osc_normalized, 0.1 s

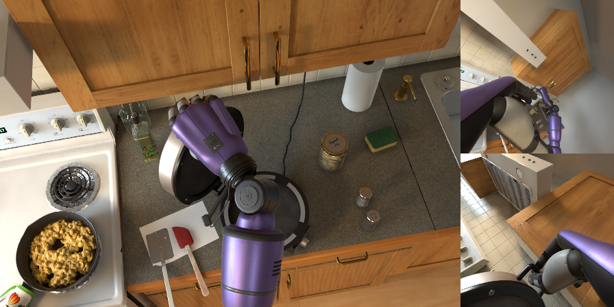R 1087 -485 445, 79 20 -57, 45 44 78, 0, tips 28 69 217, 29 93 217, 12 78 109, -18 75 98, -39 73 89. L 583 14 671, -24 -96 -17, -97 23 4, 168, tips 26 18 216, 37 -182 218, 7 -183 219, -22 -184 213, -49 -181 180. Camera 359 -567 1533, 48 -2 -88, -16 -98 -7

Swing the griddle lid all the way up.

[0.002, 0.000, 0.001, 0.000, 0.000, 0.000, 1.00, 0.000, 0.000, 0.000, 0.000, 0.000, 0.000, 0.000, 0.000, 0.000, 0.000, 0.000, 0.000, 0.000, 0.000, 0.000, 0.000, 0.000, 0.000, 0.000, 0.000, 0.000, -1.00, 0.000, 0.000, 0.000, 0.000, 0.000, 0.000, 0.000, 0.000, 0.000, 0.000, 0.000, 0.000, 0.000, 0.000, 0.000]
